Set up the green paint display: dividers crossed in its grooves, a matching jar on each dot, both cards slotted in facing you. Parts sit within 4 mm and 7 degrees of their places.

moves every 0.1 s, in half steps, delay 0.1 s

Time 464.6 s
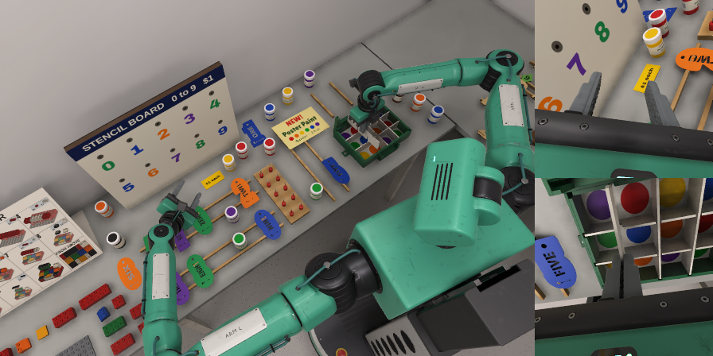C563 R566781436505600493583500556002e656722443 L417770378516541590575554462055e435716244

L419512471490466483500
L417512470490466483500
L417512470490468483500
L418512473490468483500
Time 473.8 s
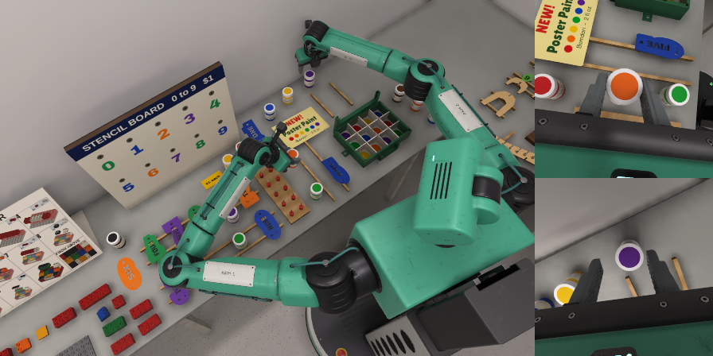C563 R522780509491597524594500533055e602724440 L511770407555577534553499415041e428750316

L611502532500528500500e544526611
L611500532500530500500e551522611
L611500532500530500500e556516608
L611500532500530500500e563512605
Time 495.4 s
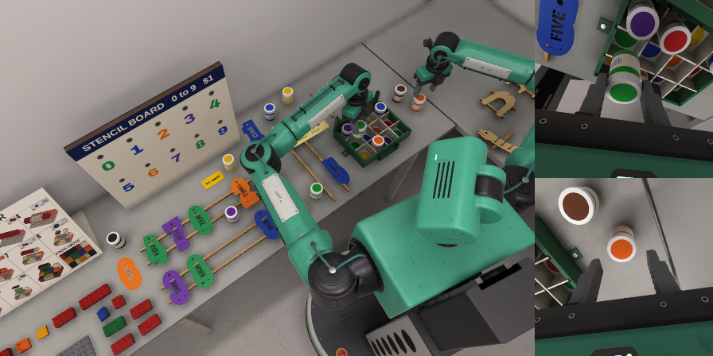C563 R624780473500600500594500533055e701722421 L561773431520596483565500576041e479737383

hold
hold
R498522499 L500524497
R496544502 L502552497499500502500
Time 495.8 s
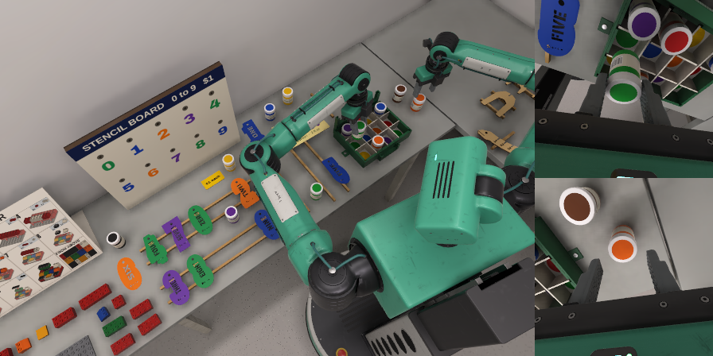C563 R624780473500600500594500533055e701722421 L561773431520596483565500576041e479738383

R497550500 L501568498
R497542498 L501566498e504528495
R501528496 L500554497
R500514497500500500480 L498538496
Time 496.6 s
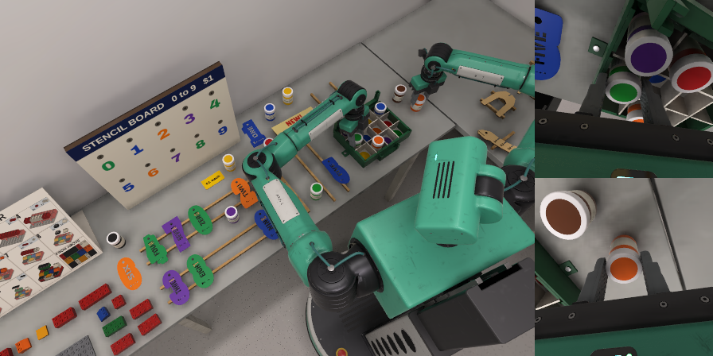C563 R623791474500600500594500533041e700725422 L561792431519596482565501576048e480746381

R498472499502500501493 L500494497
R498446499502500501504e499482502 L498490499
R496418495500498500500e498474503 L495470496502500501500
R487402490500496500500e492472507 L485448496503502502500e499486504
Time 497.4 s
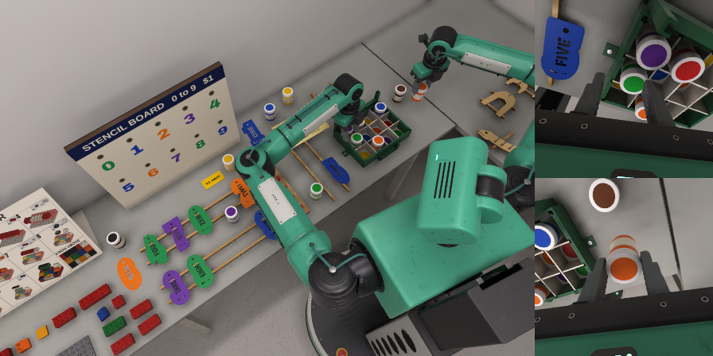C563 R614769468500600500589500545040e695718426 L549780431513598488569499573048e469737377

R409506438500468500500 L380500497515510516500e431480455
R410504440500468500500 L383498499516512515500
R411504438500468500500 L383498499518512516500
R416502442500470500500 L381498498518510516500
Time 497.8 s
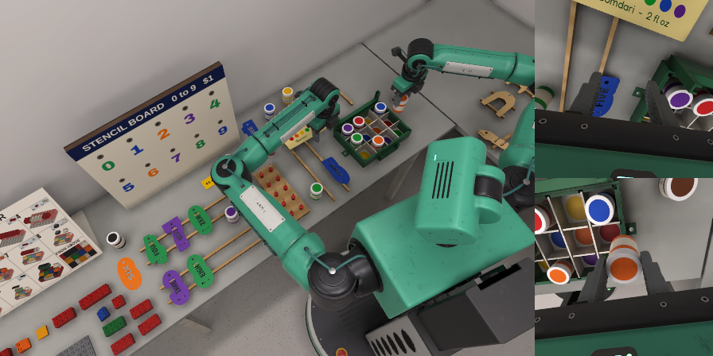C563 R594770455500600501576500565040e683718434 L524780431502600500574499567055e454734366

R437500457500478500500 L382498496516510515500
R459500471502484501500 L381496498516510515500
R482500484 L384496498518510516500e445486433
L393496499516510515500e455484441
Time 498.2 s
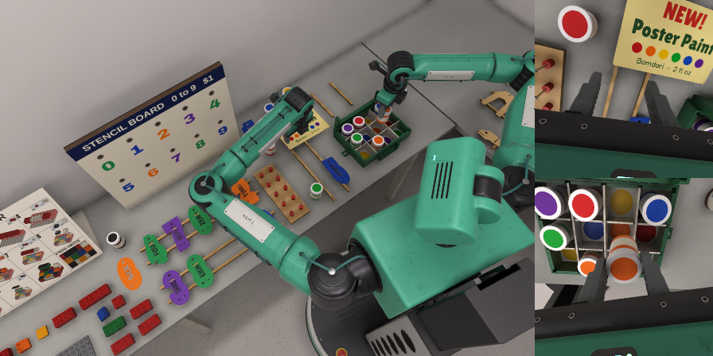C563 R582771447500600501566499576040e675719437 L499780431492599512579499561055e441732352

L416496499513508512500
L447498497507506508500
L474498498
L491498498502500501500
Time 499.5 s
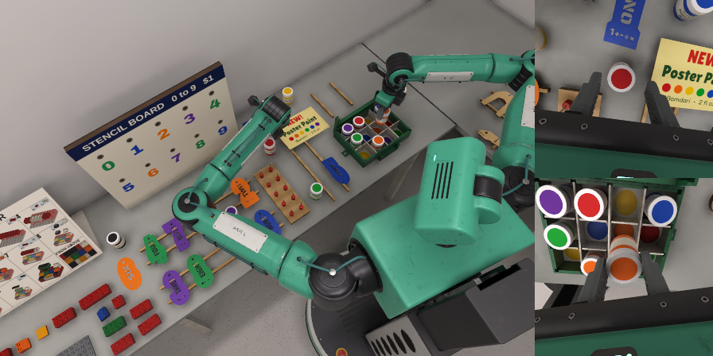C563 R582771447500600501566499575040e675719437 L483780431485597521582500557055e436730345

R498552499497498498500e488520506 L498552496
R498570499497498498500e489522504 L498560499
R498568499 L498544499
R500556497 L502528497
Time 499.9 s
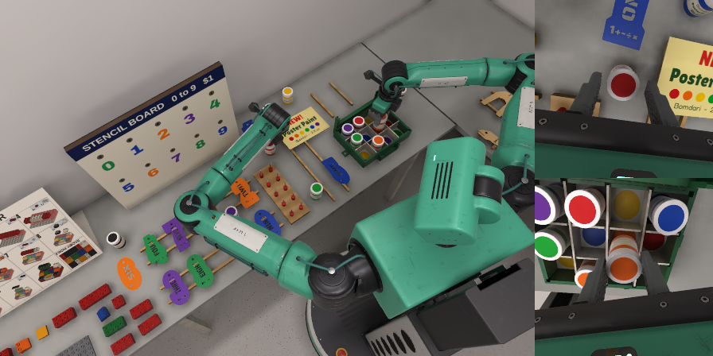C563 R582784447501600499565500576040e674723438 L483791431486597521582500557055e436736344

R501538498 L501512498502500501480
R502524497
R501512498500500500510 L500498497
R500502497500500500507 L500496497
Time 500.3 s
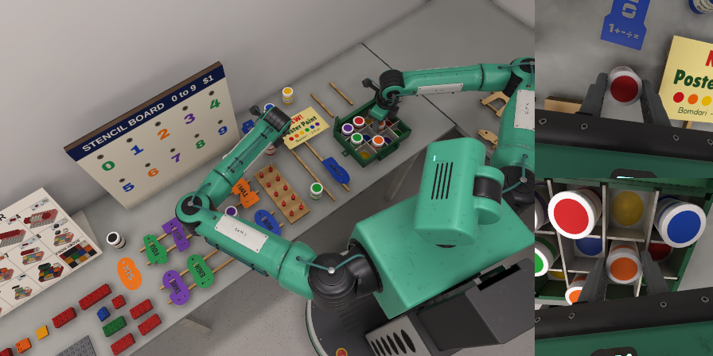C563 R582790447501600499565500576042e674726438 L483793431485597522582500557041e436737344

R500496497 L500492497
L501470498500500500493
R501492498 L501442498500500500504e498470503
R501474498 L501412498e498456506
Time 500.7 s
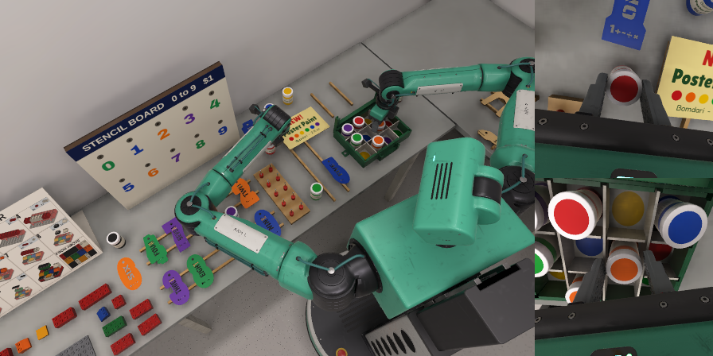C563 R582790447501600499565500576047e673726438 L483787431485597521583500557041e436734344

R504452501500502500500 L504394498e500454507
R519430512500506500500 L523392502500504500500e510450523
R538420523500512500500 L547402508500510500500
R559438537500518500500 L578436513500516500500
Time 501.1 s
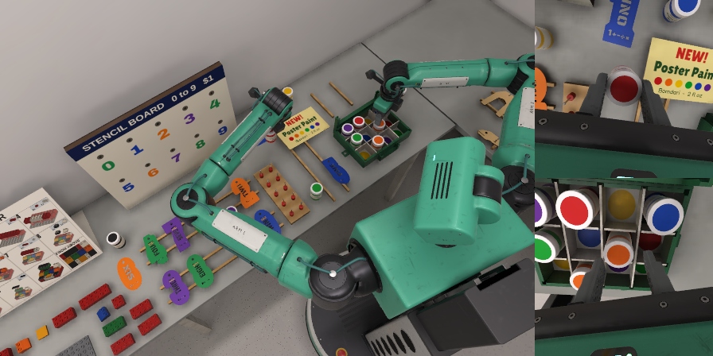C563 R584779449501600499567500574047e675722437 L486768432486597522584500555041e436726346

R575464549500524500500 L601464519500520500500
R585484557500528500500 L612488522500522500500
R587492558502528501500 L613496523500524500500
R587494558503528500500 L614498521500524500500e562496567
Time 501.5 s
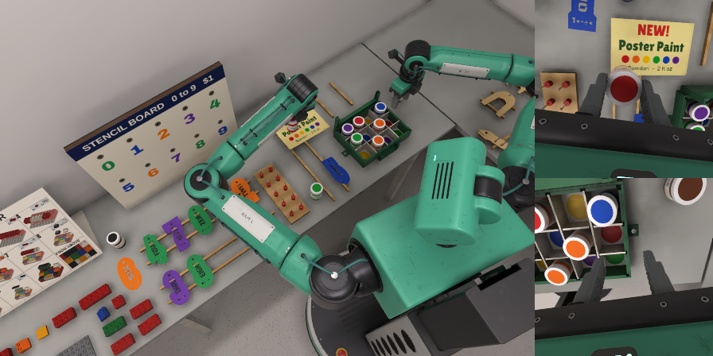C563 R603772461500600499581501559047e690720429 L510762437489597524592500540041e448722362

R585494557501528498500 L613498520500524500500e565494564
R585494557501528498500 L612498522501522498500e569498562
R587496558500528500500 L612500522501524498500e573502560
R587496558500528500500 L612498522500524500500e579496555
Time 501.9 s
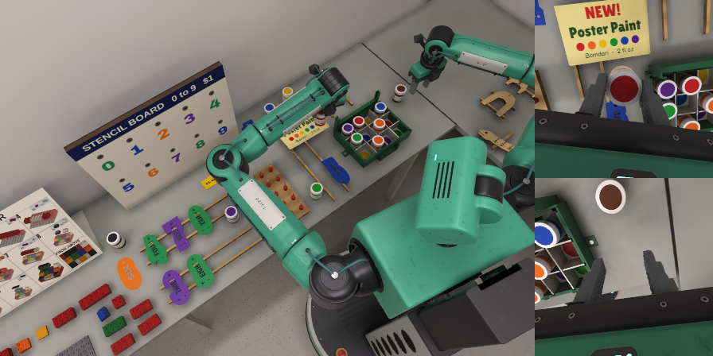C563 R621772474500600499591500541047e699720423 L534762442494597525597500524041e462721374

R585494557501528498500 L613496520500524500500e583494553
R582494554503528500500 L611496519501522498500e582500547
R575492549503526500500 L611498519501522498500e587500544
R558494536501518498500e506496495 L611498519501524498500e591500539
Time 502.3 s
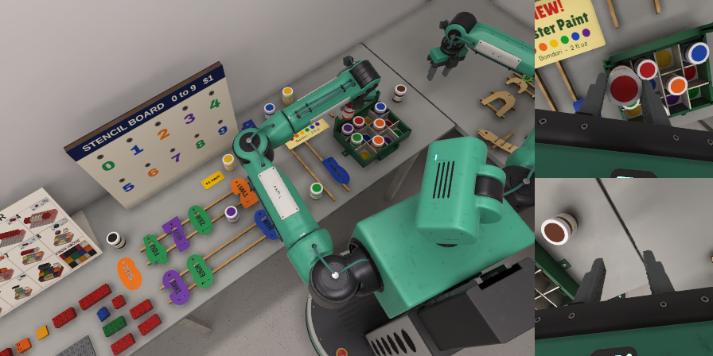C563 R639771486499600500598501521047e704720419 L558762447498597525600500507041e480720385

R536496525501512498500 L613498520500524500500e595502537
R516494512e499498502 L610496520500524500500e595496530
Re498506503 L608504516500522500500e598500524
L598524516501520498500e587514518
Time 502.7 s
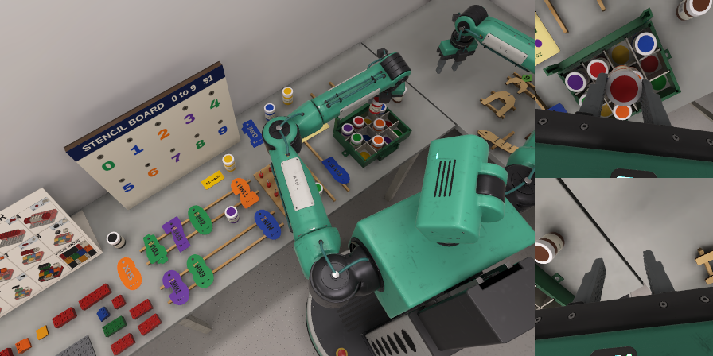C563 R644771490500600500599500516047e704720418 L582762451502597524599500490041e500719391

L581542516501518498500
L545550507
L517542500
L500522497
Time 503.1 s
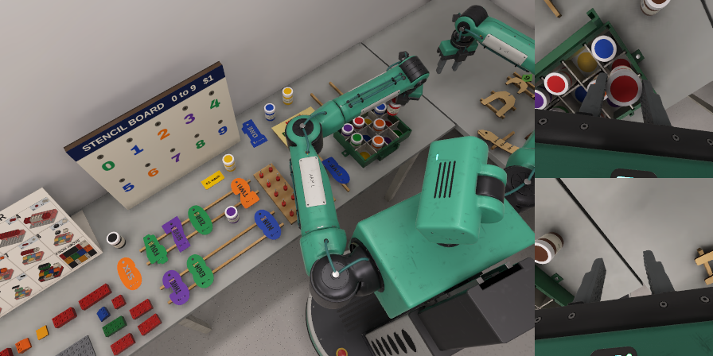C563 R644771490500600500599500516047e704719418 L594772454505597525598500482041e511724393

L497506498500502500500
hold
L500498497
R500498497
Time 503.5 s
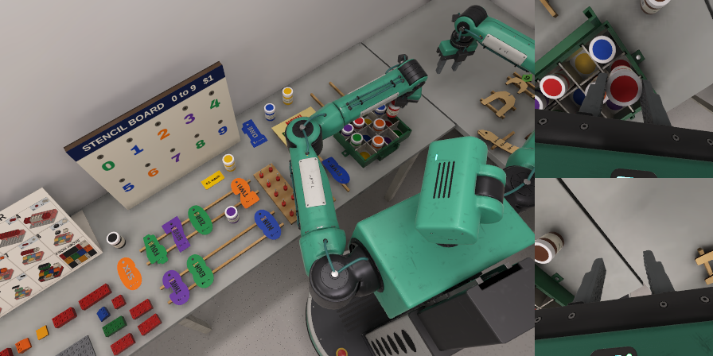C563 R644771490500600500599500516047e704719418 L594773454505597524598500481041e511725393

hold
L495496496
hold
hold
hold
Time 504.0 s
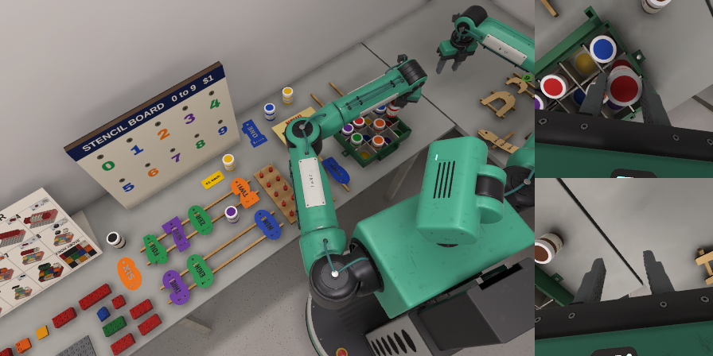C563 R644771490500600500599500516047e704719418 L593773454505597524598500481041e510725393

R474498498502498501500 L498524496503498500500
R444500498503496502500 L499552494504498498500
R412504496504492501500 L500568497
R397504497504490501500 L498566499e502532497
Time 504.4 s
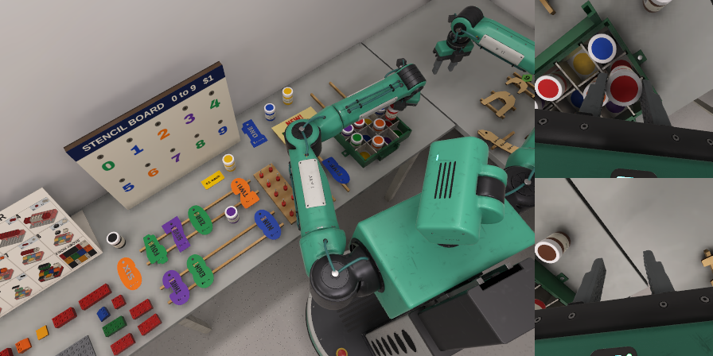C563 R639771490499600501598501518047e702720420 L593778453505596526598500482041e509728393

R388504498506490502500 L500554497
R387504497506490502507 L500540497
R385504496506490502500e432500544 L500524497
R387506497506490502500e429498541 L500512497500500500510
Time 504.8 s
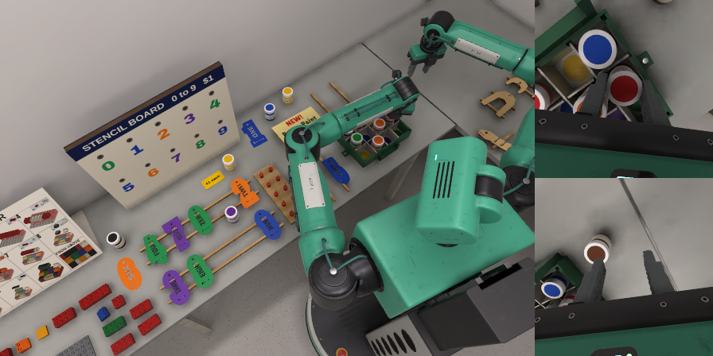C563 R613773490498600505597500526054e686720432 L593791454505596526598499482041e510735392

R387506497506490505500e425498539 L500500497500500500508
R388506496505490504500 L498496496
R387502497506490502500
R387502497508490503500 L500490497
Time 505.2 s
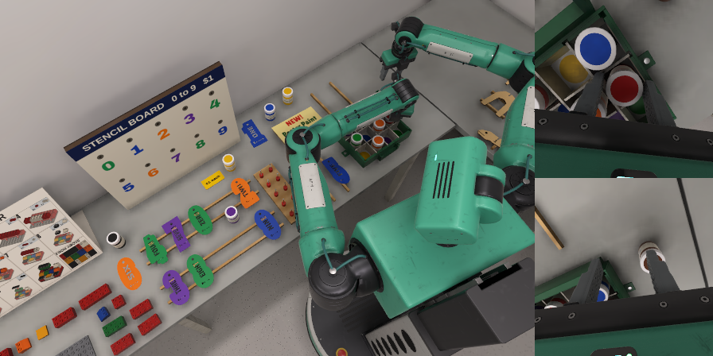C563 R592774490496600508595501532054e674720438 L593792454505597526598499482049e510735392

R387504497508490503500 L498472496
R387504497506490502500 L490450490500498500500
R385504496506490502500 L462442474498494499500
R387504497508490503500 L434450458497490498500
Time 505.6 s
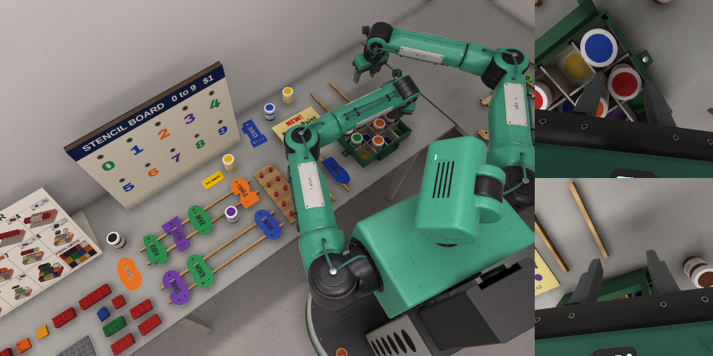C563 R565776490494599512592501540054e651721444 L592785452505597526599499483049e506731392

R387504497506490505500 L414468448496488499500e415484483
R387504497505490504500 L406486442494486501507
R390506497506490502500 L405498440494484501500
R388506498508490503500 L404502438494484498500
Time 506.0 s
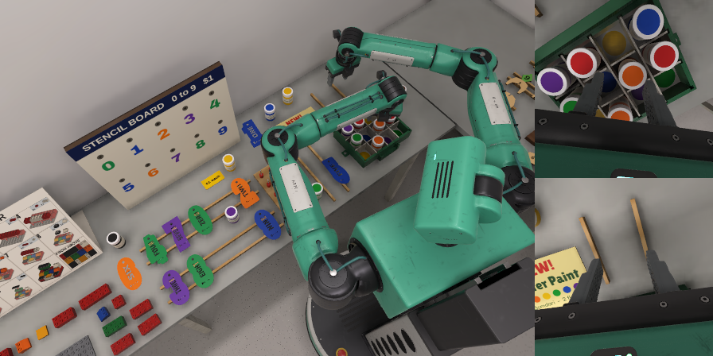C563 R541777490490598515589501546054e630722446 L574780442503597523600498492056e486730387

R390504497508490503500 L404500438494486498500e407506457
R388504496508490503500 L401500438493486500500e406500452
R390504497508490503500 L401500438494484501500
R398502498506492502500 L404502438494484501500
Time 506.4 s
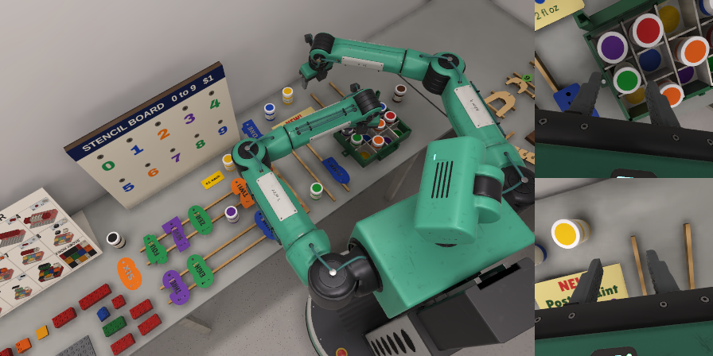C563 R517779490487597519585501553054e607724442 L554780429502598520600497503056e467730377

R423500499506494502500 L406500439493484500500
R450500497503496502500 L404500438493484500500
R478498499 L406500439494486498500e422502424
L407500440496486499500e426498419
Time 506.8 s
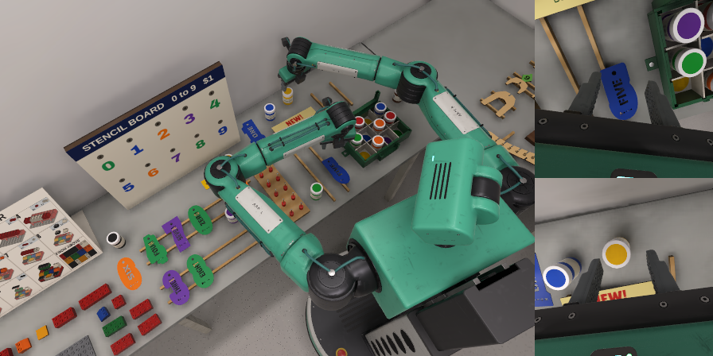C563 R503780489486597521583500556054e595724437 L536780418501599516599497513056e453732366

L407498440494486501500e430494417
L407500440493484500500
L406498442493484500500
L405498440494486501500
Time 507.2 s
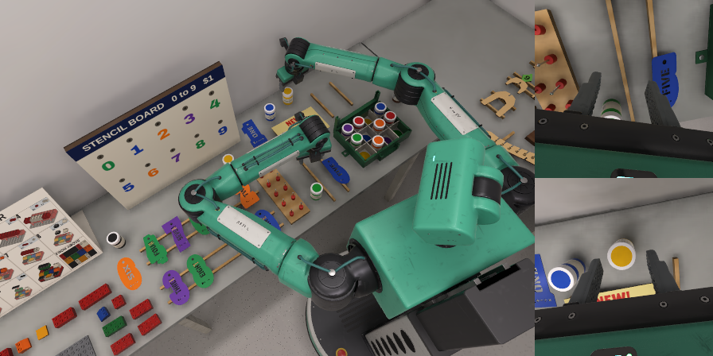C563 R502780490485597521583500556054e594724437 L513780404500599512597497526056e435731343

L406500439494486501500
L407500440494484501500
L407498440493484500500e464488395
L407498440493486500500e469484391
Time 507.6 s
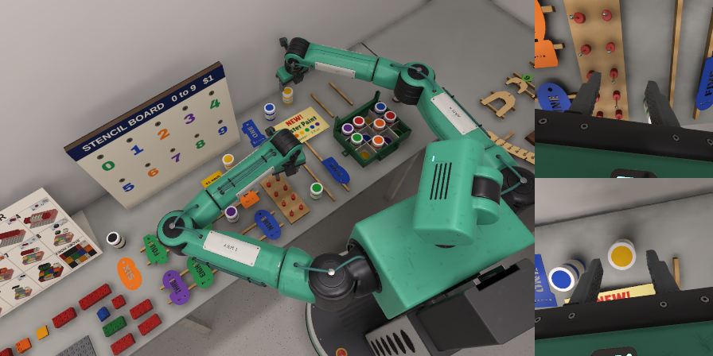C563 R502779489485597521583500556054e594724437 L493780392499600509593497536056e425730320

L407498440494486501500
L410498440496486499500
L407498440496484499500
L407498440494484501500
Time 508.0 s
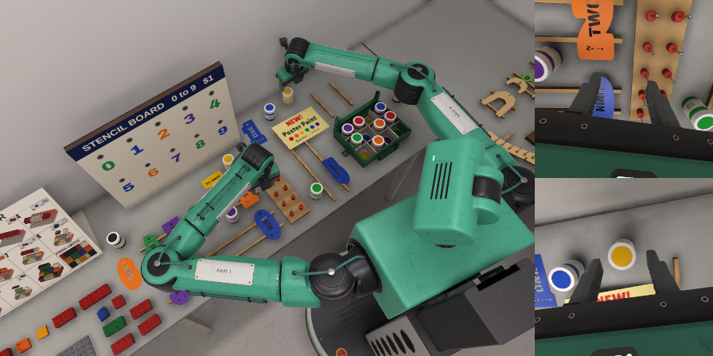C563 R502780489485597521583500556054e594724437 L473780379500600505589498546056e422727296

L409498441494486501500
L418498446494488501500
L437498457496490499500
L461498473497492500500
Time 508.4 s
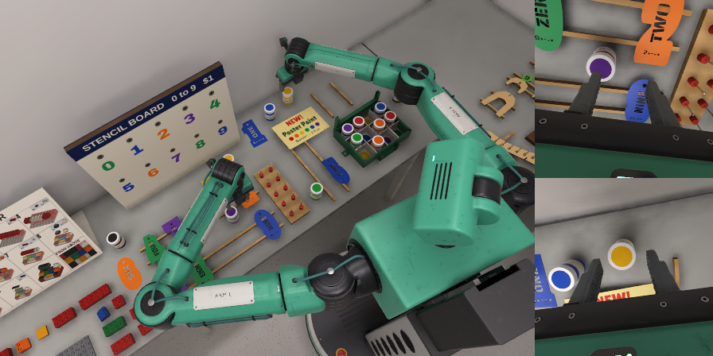C563 R502779489485597521583500556054e594724437 L454780367500600501584499554056e423725278

L481498488
hold
hold
hold
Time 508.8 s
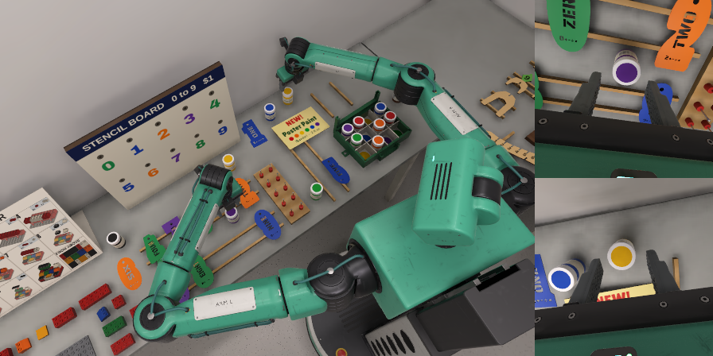C563 R502780490485597521583500556054e594724437 L450780365500600500583500556056e423725276

hold
hold
R506498499 L507496500
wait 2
L503498500
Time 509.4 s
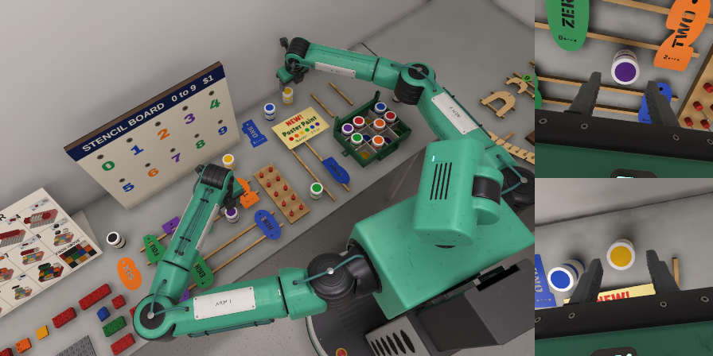C563 R502780490485597521583500556054e595724437 L451780365500600500583500556056e423725276

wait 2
R498500499
R492504497503498500500
R491518496
R497534498
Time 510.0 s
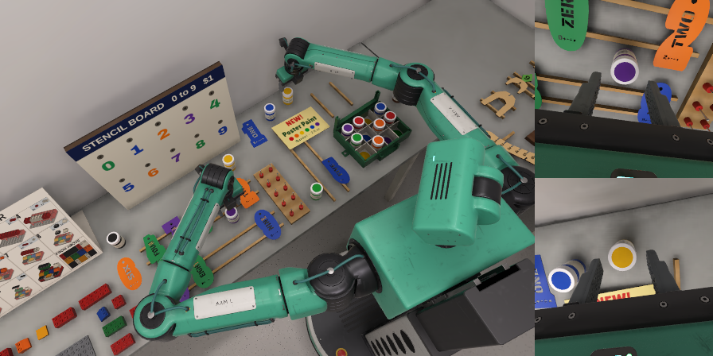C563 R501780489485596522582499557054e593725436 L451780365500600500583500556056e423725276

R503544500
R504542498
R504532498
R504518498500500500480
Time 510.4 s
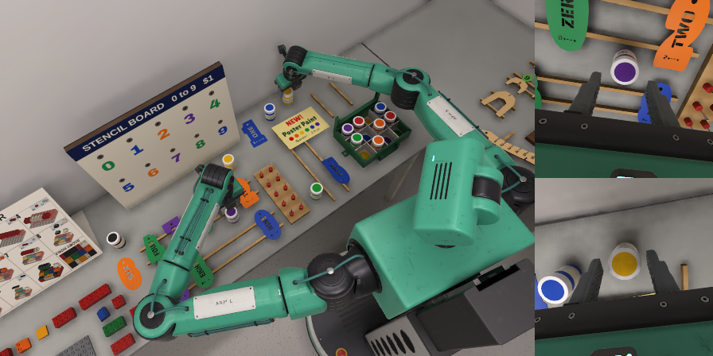C563 R501790489486597522582499557054e592729436 L451780365500600500583500556056e423725276

hold
hold
R501496498
hold
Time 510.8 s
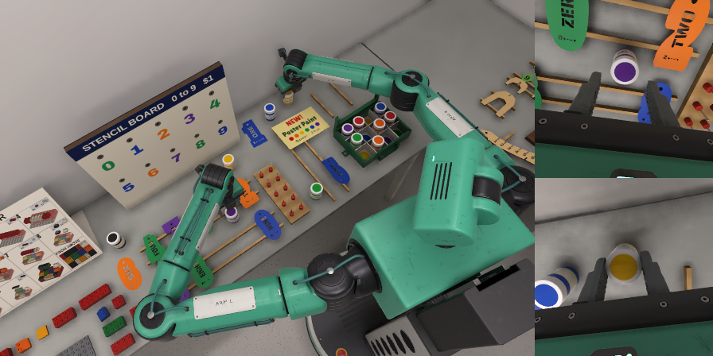C563 R501791489486597522582499557040e592730435 L451780365500600500583500556056e423725276

R502476497500500500493
R504448498500500500504
R510416497500502500500
R518398493500504500500
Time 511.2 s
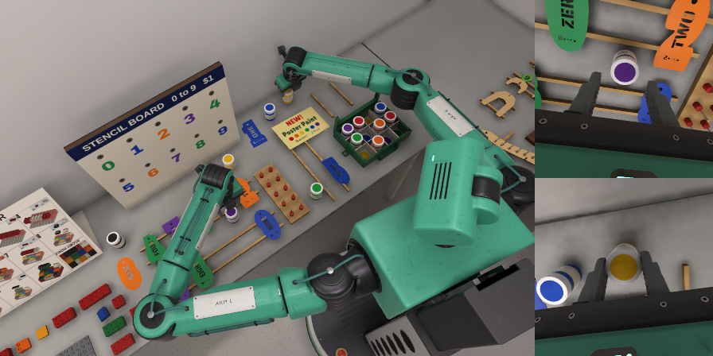C563 R501784489486597522582499557040e593725436 L451780365500600500583500556056e423725276

R543410483499512502500
R577444468499520502500
R604476458500526500500
R615494454500530500500
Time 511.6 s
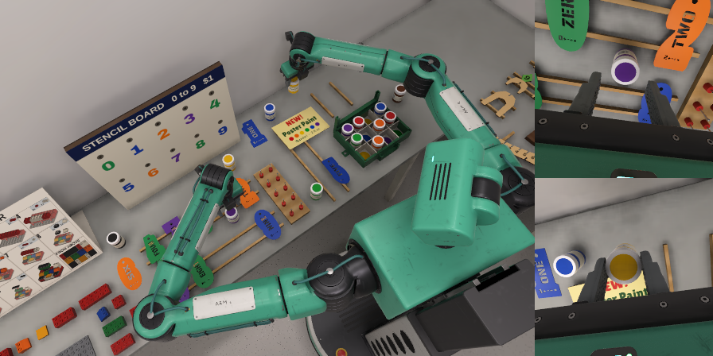C563 R512769485488596524588500548040e610717442 L451780365500600500583500556056e423725276

R613502453498530499500
R613504453497530500500
R613504453497530500500
R615504451498532499500
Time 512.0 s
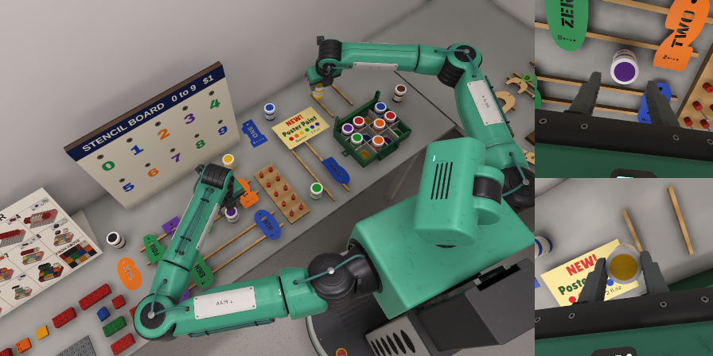C563 R535769475492596526596500528040e634716446 L451780365500600500583500556056e423725276

R615504451498530499500
R613504453498530499500
R612504454498530499500
R608504454498530499500
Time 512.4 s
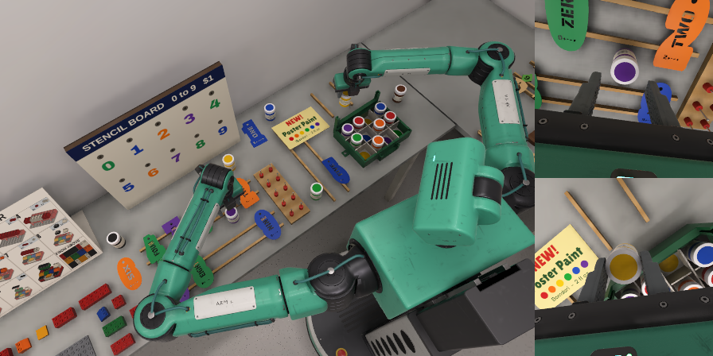C563 R558770465498596526600500506040e654716444 L451780365500600500583500556056e423725276

R590504460498524499500
R563504473498518499500
R536502485
R515502494500504500500
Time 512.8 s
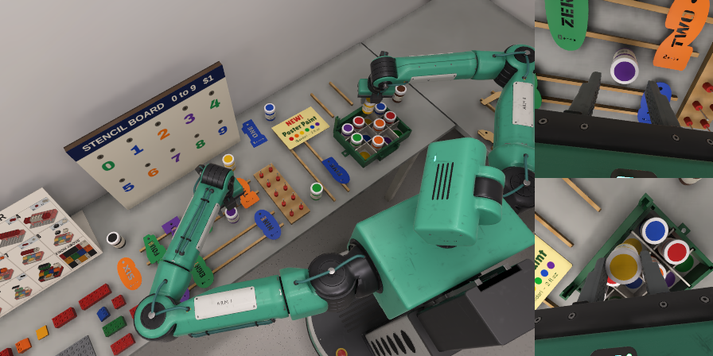C563 R574771459503597526600500491040e666717441 L451780365500600500583500556056e423725276

hold
hold
hold
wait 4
R501526498e499506502 L503526500498500499500
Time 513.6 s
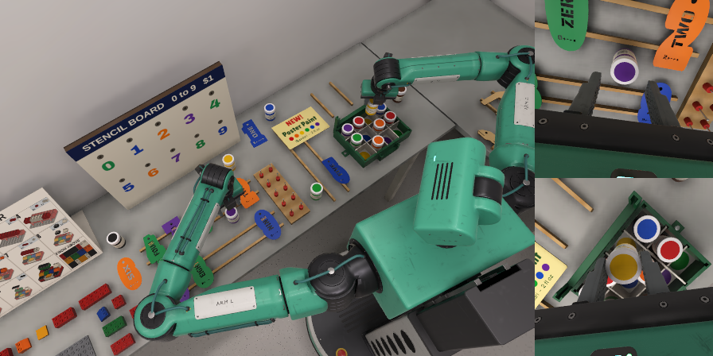C563 R575771458503597526599500490040e667717440 L451780365500600500583500556056e423725276

R500554500498500499500 L504552501
R500570500 L503558502
R501570498 L502546501
R502554497 L503526500
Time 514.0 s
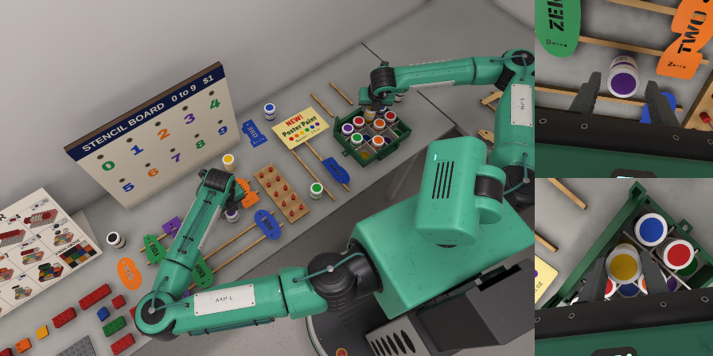C563 R575784459504597525599499490040e665722441 L451791366501600499583500557056e423727278

R502538497 L502514497502500501480
R501524498 L502504497
R501512498500500500510 L501496498500500500500
R501502498500500500507
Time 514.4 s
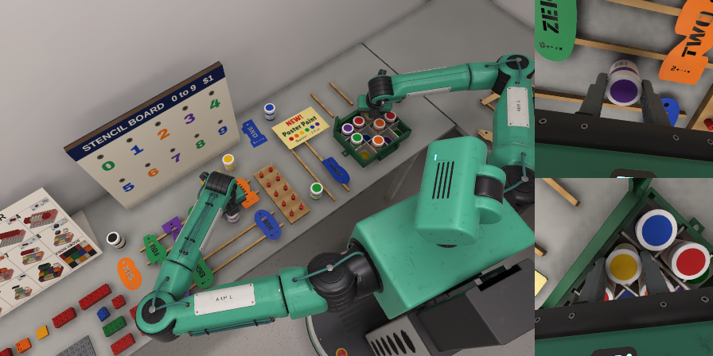C563 R575790458504597525599499490048e665725441 L451793366500600500582500557041e423727277

R503498500 L502492501
L503472500500500500493
R503492500 L504444498500500500504
R501474498 L504416498
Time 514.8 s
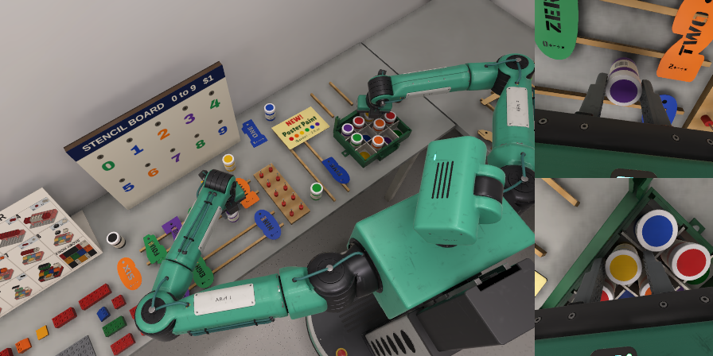C563 R575790459504597525599499490047e665725441 L452787366501600500583500556041e423726277

R504452501 L512400504
R518428509499500502500 L540412517500506500500
R537420521497500500500 L570438533500512500500e490488573
R559436537494500501500e550470480 L589470545500514500500
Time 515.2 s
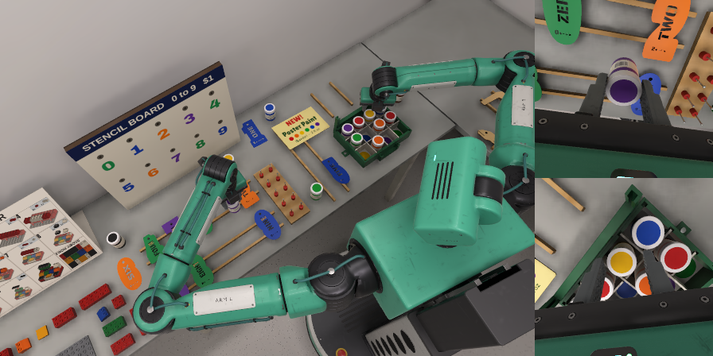C563 R578777461503597525599499490047e669720440 L459770369501600500585500553041e422723285

R575462549490500500500 L598490549500516500500
R586480555489500502500 L603500550500516500500
R591494556489500502500 L603502550500516500500
R591498556489500502500 L604502548500516500500
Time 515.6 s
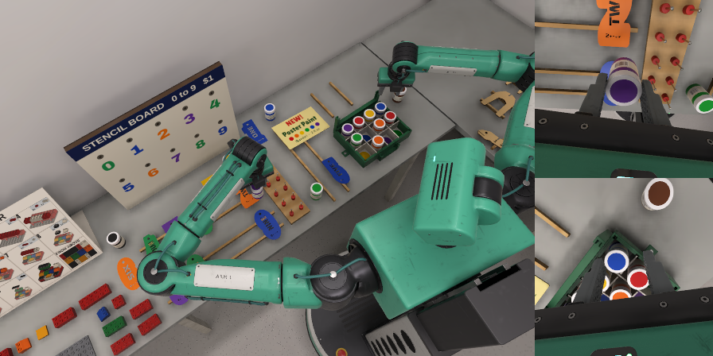C563 R595772472502599517600499490047e683718434 L479769380500600499590500543041e422724308

R588496556490500500500 L602500547501516498500
R588496556492500501500 L599500548501516498500e535504617
R589496555492500501500e530498480 L598502549501516498500e543500615
R589496555490500500500 L601502549500516500500e550500616
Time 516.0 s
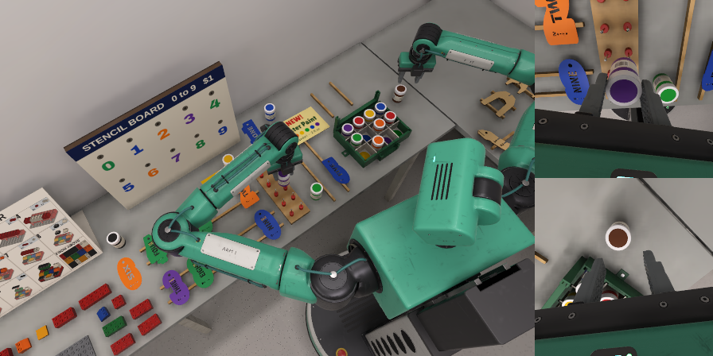C563 R612772482501599510600500490047e690719429 L498770389500600499594500533041e427725326

R586494555490500500500e514496491 L599500548501518498500e556500608
R585496554490500500500e512500491 L599502548501518498500
R577492551492500501500e505496496 L599498548501516498500
R559500535e500504500 L598504546500516500500
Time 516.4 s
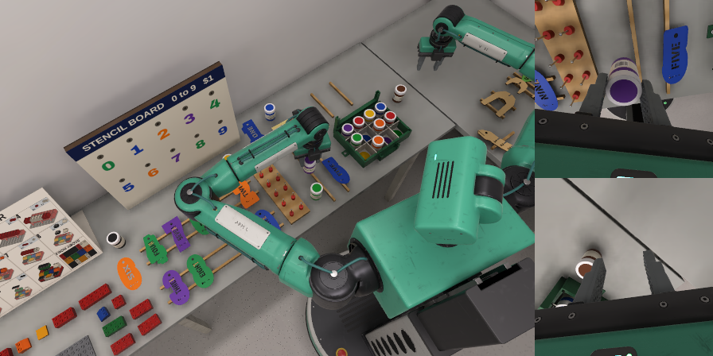C563 R632771496500600502600500491047e695718426 L522771401500600499598500520041e442725355

R536496522497502500500e495498504 L597500548501516498500
R516496509 L596502545501516498500
R503494500 L596498545503516500500
L598500546503516500500
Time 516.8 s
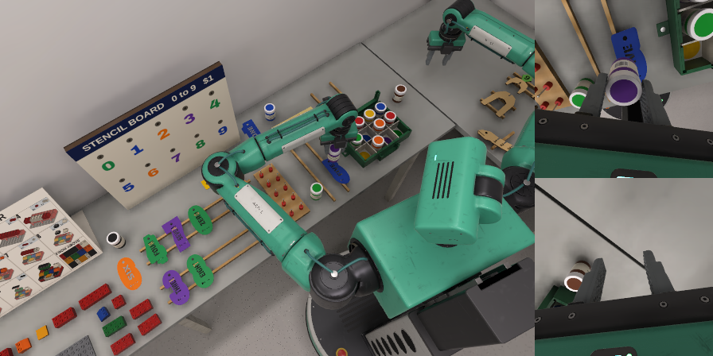C563 R637771499500600500599500490047e695718426 L543771412500600499600500508041e459725372

L598500546501516498500
L598500546500516500500
L597500548500516500500e597494551
L597500548501516498500e599494545
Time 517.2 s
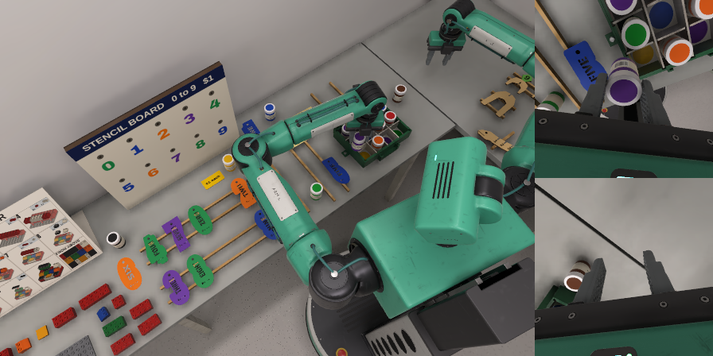C563 R637771499500600500599500490047e695718426 L564772422500600498600500496041e480725384

L595500547503516500500e601492539
L595502544503516500500
L590500543501516498500
L567500533501512498500
